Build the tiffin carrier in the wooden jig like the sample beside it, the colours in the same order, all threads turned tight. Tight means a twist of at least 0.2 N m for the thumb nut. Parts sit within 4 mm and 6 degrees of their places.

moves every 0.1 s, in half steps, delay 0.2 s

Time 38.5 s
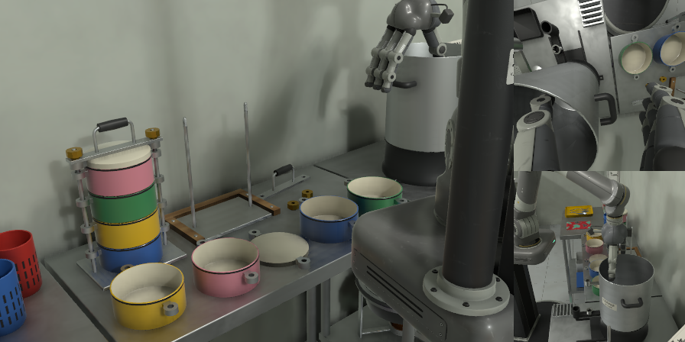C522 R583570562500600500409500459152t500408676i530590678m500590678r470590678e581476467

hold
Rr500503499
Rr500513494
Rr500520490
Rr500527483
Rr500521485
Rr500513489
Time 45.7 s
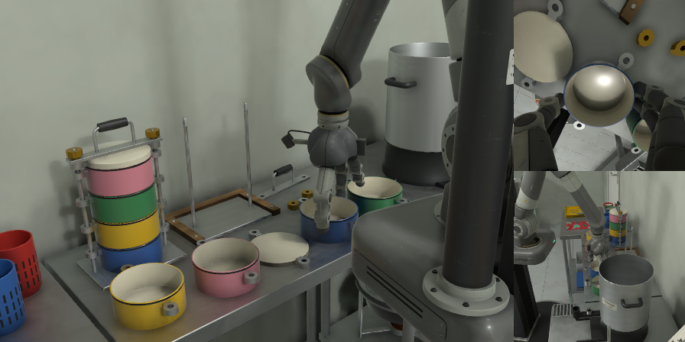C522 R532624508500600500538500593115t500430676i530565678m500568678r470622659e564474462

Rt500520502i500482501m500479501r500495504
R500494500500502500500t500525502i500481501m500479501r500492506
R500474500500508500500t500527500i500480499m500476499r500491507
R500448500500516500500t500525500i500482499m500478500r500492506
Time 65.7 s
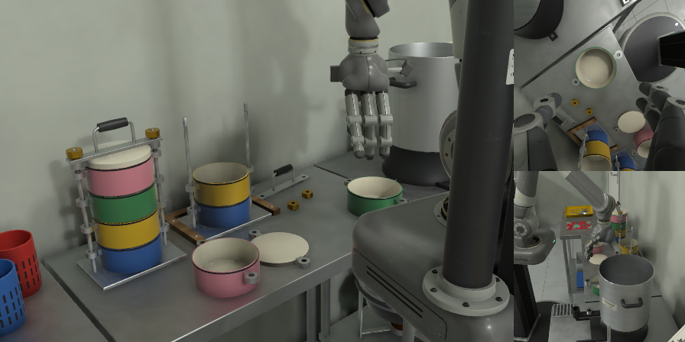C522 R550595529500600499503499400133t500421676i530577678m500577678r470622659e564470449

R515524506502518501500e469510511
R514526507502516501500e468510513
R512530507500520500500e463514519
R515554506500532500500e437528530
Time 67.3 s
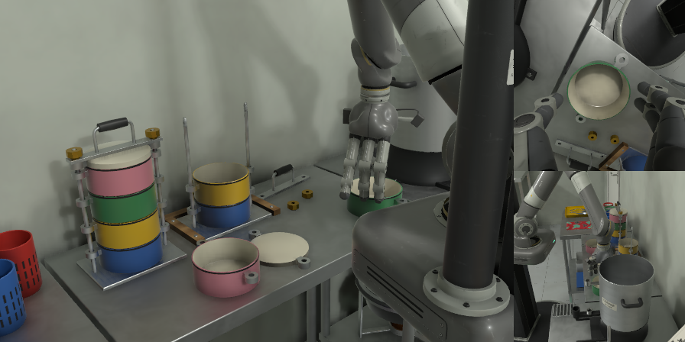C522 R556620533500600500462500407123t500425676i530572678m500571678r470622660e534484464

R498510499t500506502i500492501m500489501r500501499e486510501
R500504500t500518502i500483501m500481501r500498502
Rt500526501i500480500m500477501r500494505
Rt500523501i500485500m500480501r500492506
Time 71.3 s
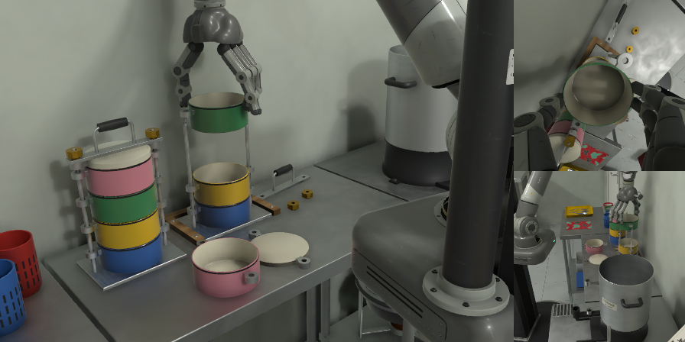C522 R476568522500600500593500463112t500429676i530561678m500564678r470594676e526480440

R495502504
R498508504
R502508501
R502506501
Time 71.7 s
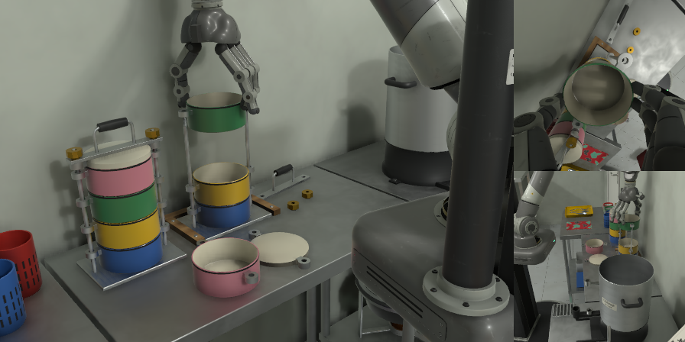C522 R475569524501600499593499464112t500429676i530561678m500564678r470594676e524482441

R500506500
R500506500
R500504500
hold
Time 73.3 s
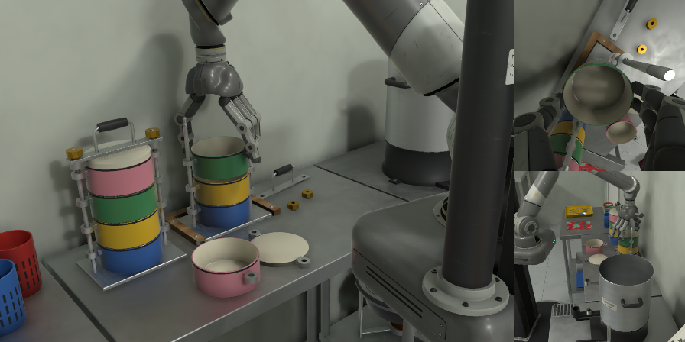C522 R475595524501600499593499464112t500429676i530561678m500564678r470594676e517488444

R500500500
hold
R500502500t500515501i500490500m500486501
Rt500505500i500497500m500495500
R500502500t500499500i500501500m500501500
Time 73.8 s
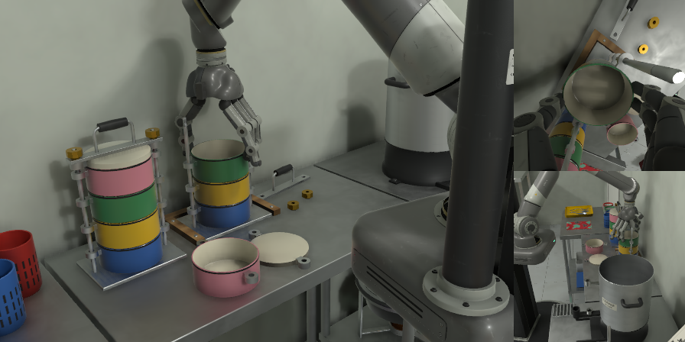C522 R475596524501600499593499464112t500429676i530561678m500564678r470594676e517488444

Rt500498500i500502500m500502500
R500498500t500497500i500503500m500503500
R500494500t500496500i500504500m500504500
R500488500t500490500i500514500m500511500r500514493
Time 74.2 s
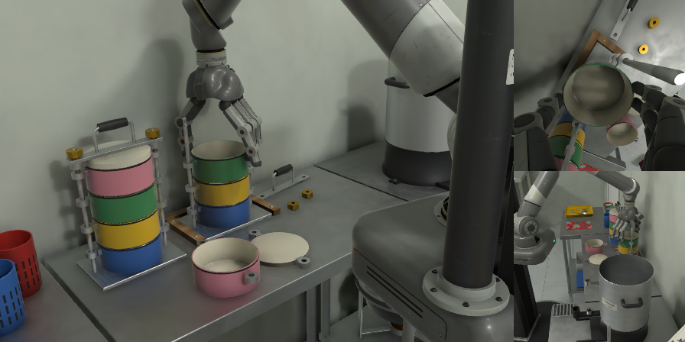C522 R475596524501600499593499464117t500427676i530563678m500567678r470594676e517488444

R500470500t500493500r500517491
R501444498t500498500m500506500r500520488
R498414490r500514490
R496396478500496500500r500511492
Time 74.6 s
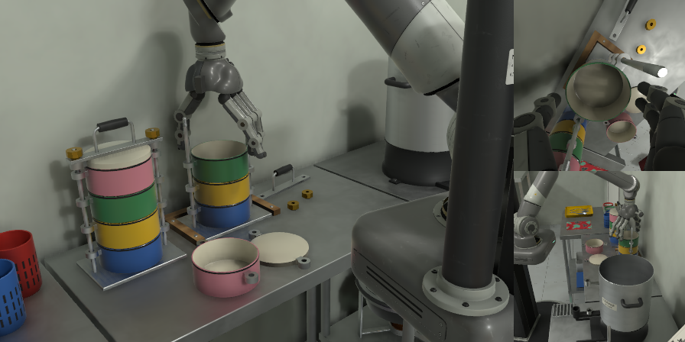C522 R475591524501600499593499464135t500419676i530576678m500577678r470608669e518487444

R491400452500474500500r500508494
R485416426500452500500
R485448404498442499500r500504497
R491478389498440499500
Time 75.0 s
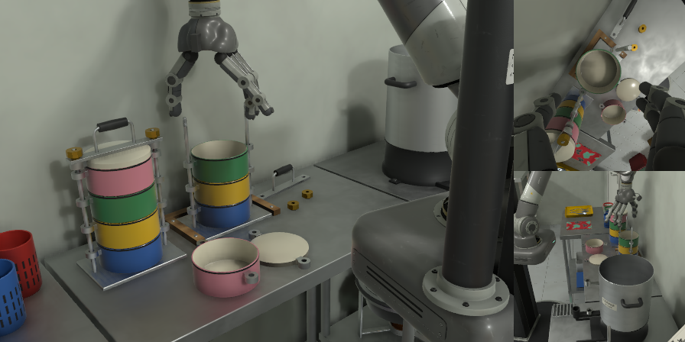C522 R473570516500600500597500477134t500420676i530577678m500577678r470622659e527480438

R503512388498440499500
R512538391500438500500
R520560402500438500500
R523574413498438499500
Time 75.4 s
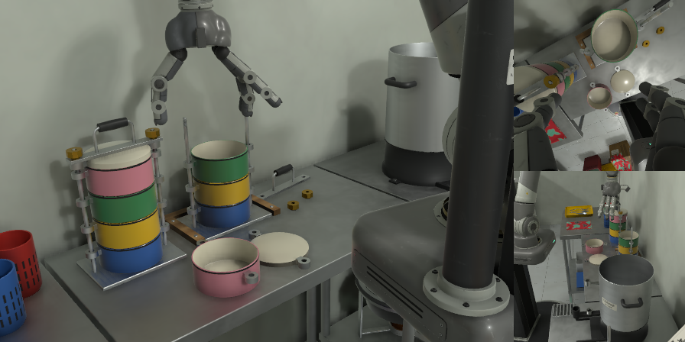C522 R472568492500600500597500523134t500420676i530577678m500577678r470625657e541472430

R524584424498440499500
R526594434500440500500
R523602449499440502500
R517606464499442502500
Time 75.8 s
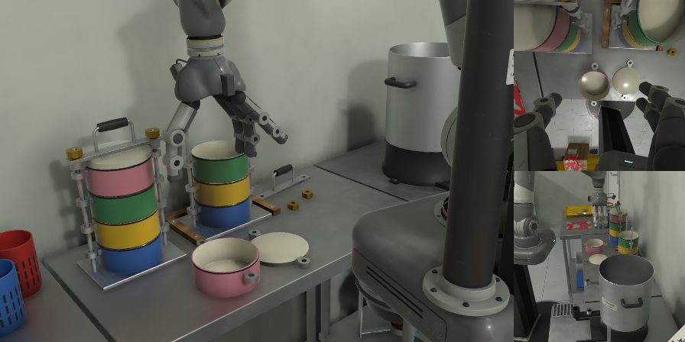C522 R477582476501600500579499561134t500420676i530577678m500577678r470625657e550469428

R510604476500452500500
R505594487500466500500e437522499
R503572495499482502500
R503550499
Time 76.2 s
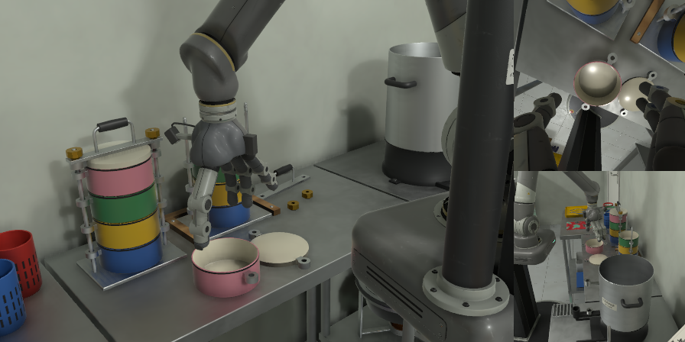C522 R480606467501600500546499589134t500420676i530577678m500577678r470625657e543471427

R502524501
hold
R500498500500500500500
hold
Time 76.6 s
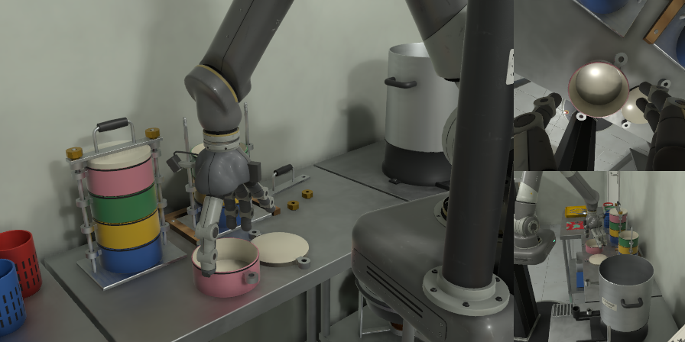C522 R481618466500600500538500592134t500420676i530577678m500577678r470625657e535475428

R499502502t500505500i500496500m500495500
R498512499t500512500i500489500m500487500
R499524497i500489500m500487500
R501526498t500509500i500496500m500494500
R503522499i500496500m500497500
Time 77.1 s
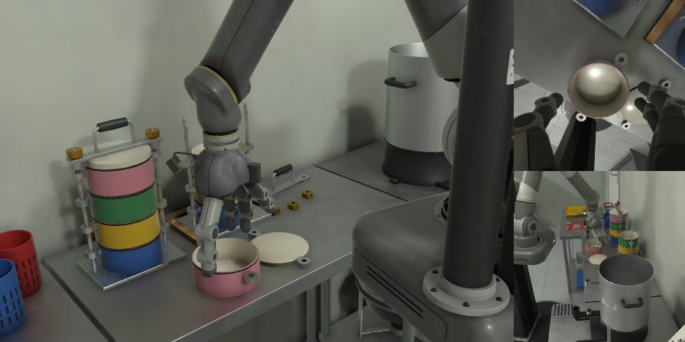C522 R481619466500600500538500592123t500425676i530572678m500572678r470625657e534475428

R502516501500498500500t500499501m500493501r500498502
Ri500496500r500496503
R500504500t500505501i500493500m500488501r500496504
Rt500509501i500493500r500496504
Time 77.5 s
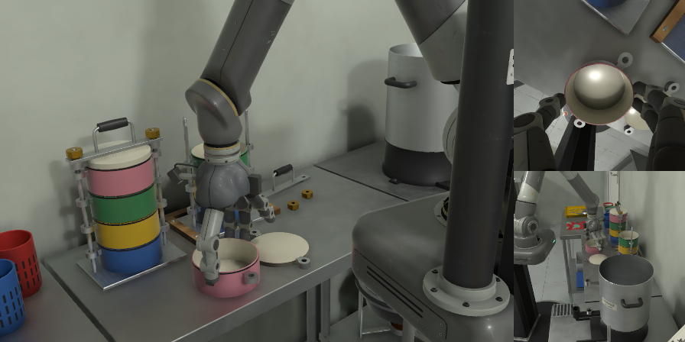C522 R481623465500600500538500593115t500429676i530565678m500567677r470624657e530477429

Rt500510501i500494500m500489500r500494505
R500496500500502500500t500511501i500494501m500488501r500497503
R500476500500508500500t500512501i500493501m500487501r500498501
R500450500500516500500i500493500r500499500
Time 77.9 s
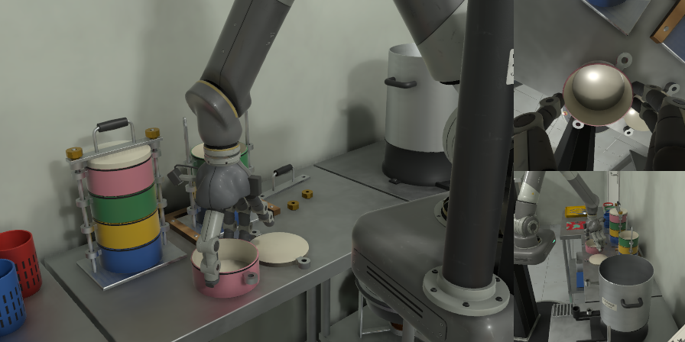C522 R481624466500600500537500593113t500429676i530562678m500565678r470618663e530477429

R503428504500530500500t500513501i500492500m500486500r500496503
R505416512500542500500r500492505
R507414522500546500500t500512501i500493500m500487500r500492505
R511416531500548500500t500510501i500495500m500489501r500492505
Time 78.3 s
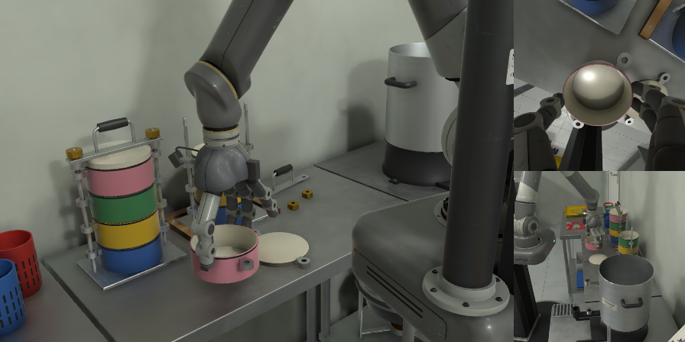C522 R481614466500600500550500587113t500429676i530561678m500565678r470614665e537473427

R515422540500548500500t500509501i500496500m500490501r500492505
R516426547501548498500t500507501i500497500m500491501r500492505
R514430555499548497500r500494503
R512434558498546499500
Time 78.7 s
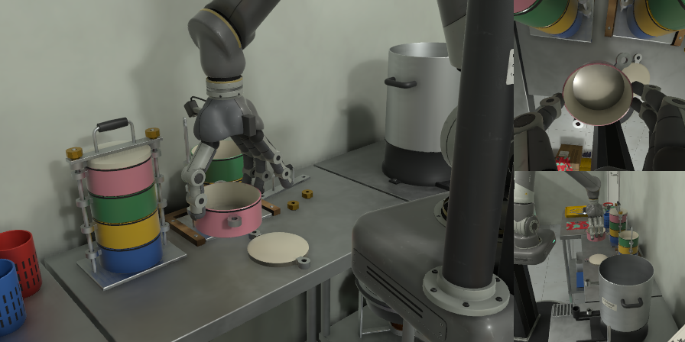C522 R483596472499600500578500563113t500428676i530561678m500565678r470604672e550469427

R512440563500546500500m500491500
R510444566501546498500r500497501
R503448572501546498500t500510501i500495500m500490500
R495454574500546500500t500514501i500492500m500486500r500499500
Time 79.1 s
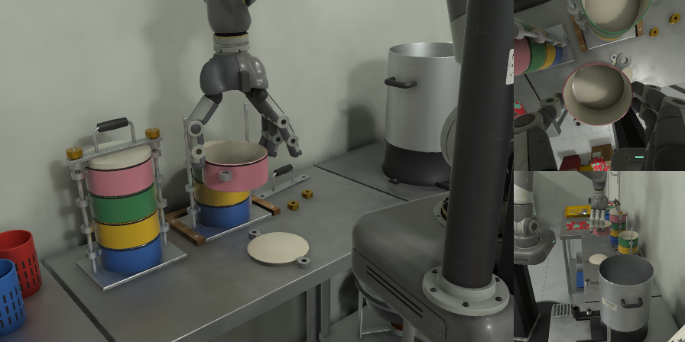C522 R487581485500600500595500531113t500428676i530562678m500565678r470598675e555468429

R490462579500546500500t500523501i500486500m500480500r500502499e444516507
R483468579500546500500t500526501i500484500m500478500
R471480577503546499500t500527501i500483500m500477500r500501500
R466490573503542499500t500527500r500499500
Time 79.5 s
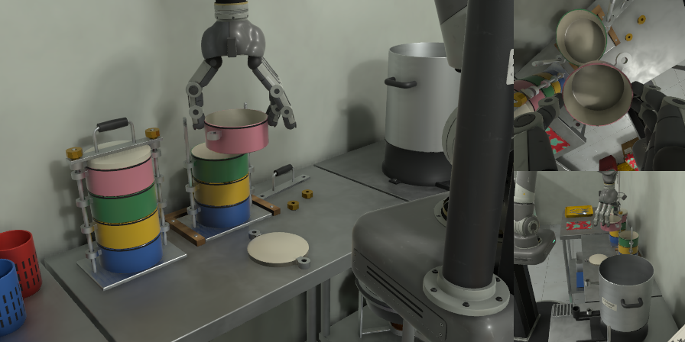C522 R486571502500600499600500495112t500429676i530561678m500564678r470596675e547470431

R468498556500530500500t500526500r500498501
R473504538501516503500
R485502519t500524501i500485500m500478500r500499501
R497498505502500501500t500523501m500479500
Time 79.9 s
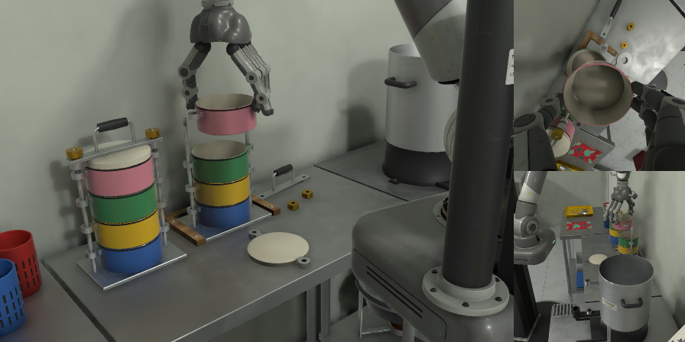C522 R479568517501600499594499465112t500429676i530560678m500564678r470596675e531477436

Rt500522501i500486500r500499500
R501500498m500480500r500499500
Rt500521501i500487500
Re485506490
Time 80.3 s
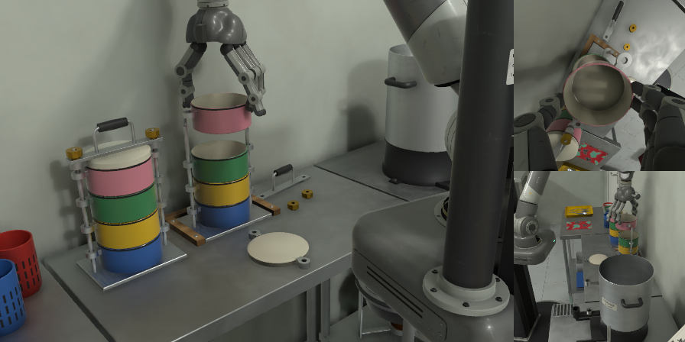C522 R477568520500600500593500462112t500429676i530560678m500564678r470595676e528479437

Rm500481500e472514481
Re467518478
Re464520479
Re462522478
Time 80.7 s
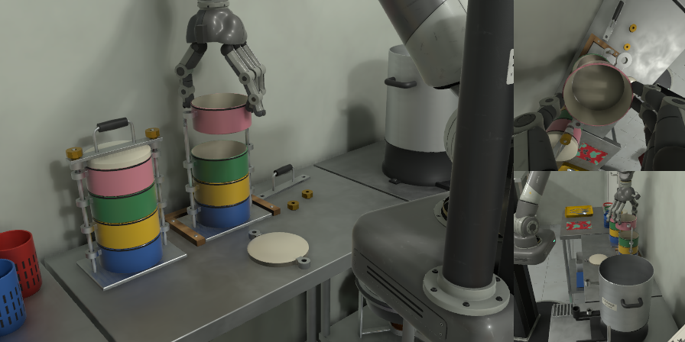C522 R478568519500600500593500462112t500429676i530560678m500564678r470595676e525480435

Re461524479
Re461528479
Re460530481
Re459534483
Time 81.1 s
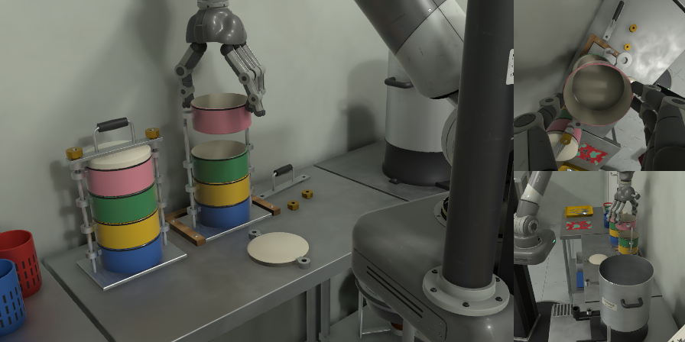C522 R477568519500600500593500462112t500429676i530560678m500564678r470595676e517485430

Re458536485
Re458538485
Re459540487
Re462540491
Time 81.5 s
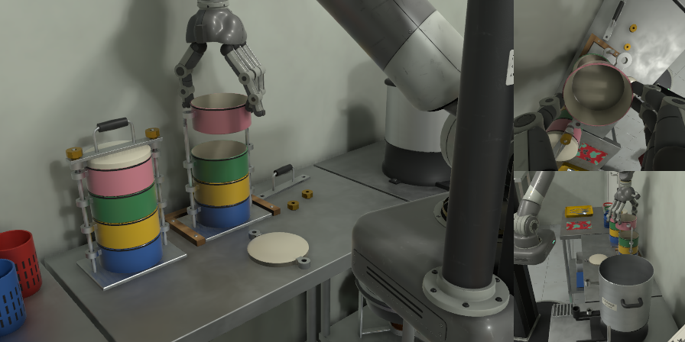C522 R477568519500600500593500462112t500429676i530560678m500564678r470595676e508492426

hold
hold
R502498501
hold
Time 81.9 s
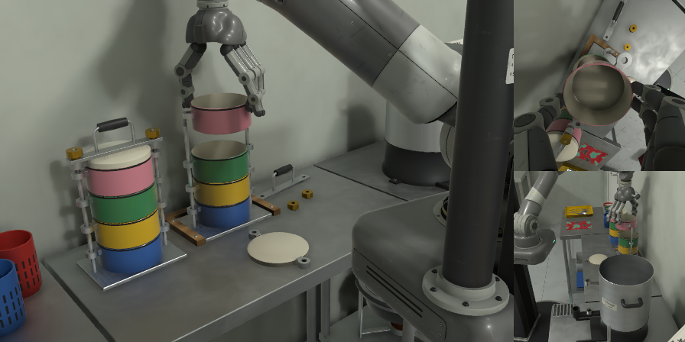C522 R477568519500600500593500463112t500429676i530560678m500564678r470595676e501500423

hold
hold
R498498504
R496498507
R495500509
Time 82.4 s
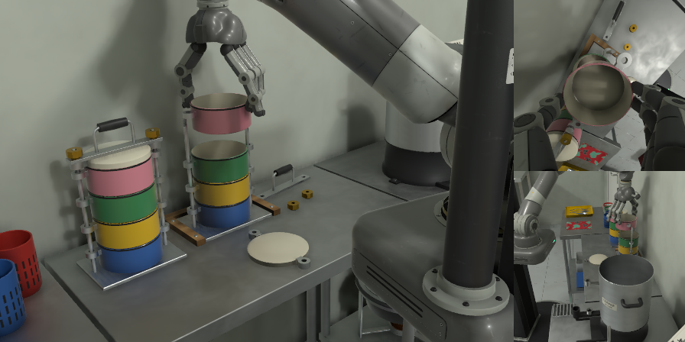C522 R477568519500600500593500462112t500429676i530560678m500564678r470595676e501499423

R495500509
R494500511
R494500511498500499500
R495498509
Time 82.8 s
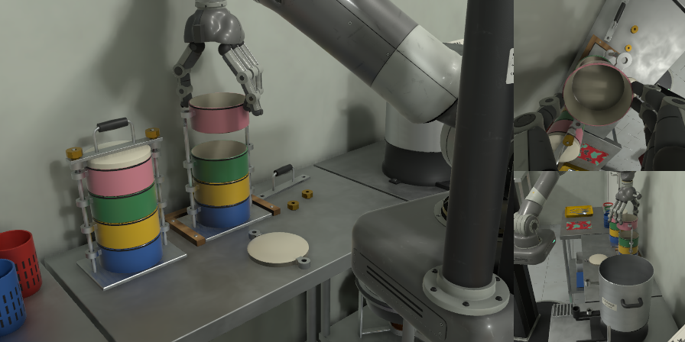C522 R476568521500600500593500462112t500429676i530560678m500564678r470595676e501500425

R495498509
R495504504
R498508504
R499508502
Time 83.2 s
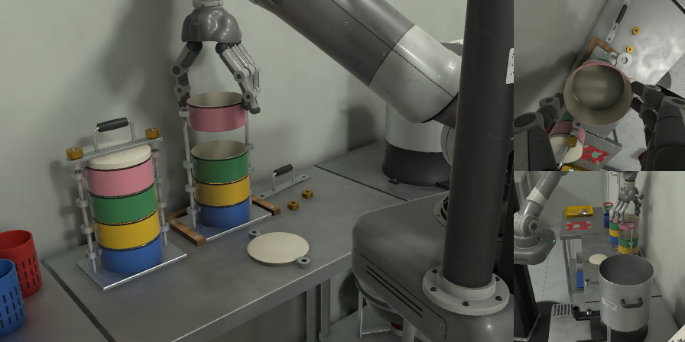C522 R475568523501600499593499462112t500429676i530560678m500564678r470595676e500501429

R500506500
R501506498
R501506498
hold
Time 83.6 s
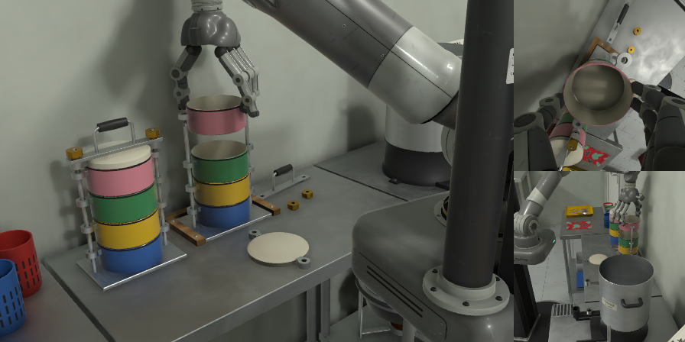C522 R474570524501600499593499463112t500429676i530560678m500564678r470595676e499502429

hold
hold
R502514501
R502530501
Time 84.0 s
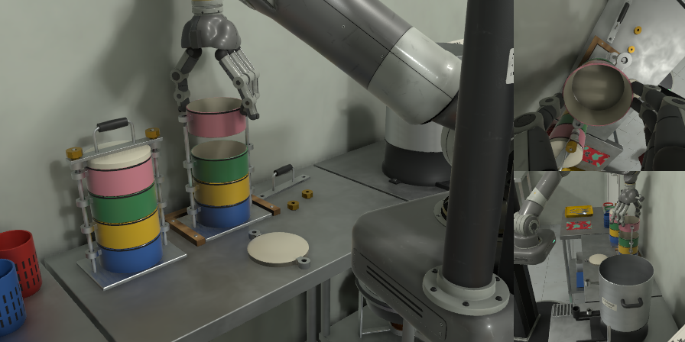C522 R475571524501600499593499462112t500429676i530560678m500564678r470595676e499502429

R500540500
R500540500e482524495
R500532500e485522494
R500522500e493512496
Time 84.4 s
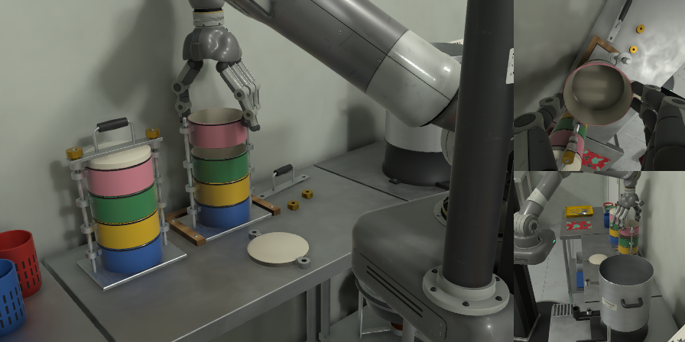C522 R475578524501600499593499462112t500429676i530560678m500564678r470595676e497504428

R500510500
hold
hold
R501500498t500518501i500488500m500487500
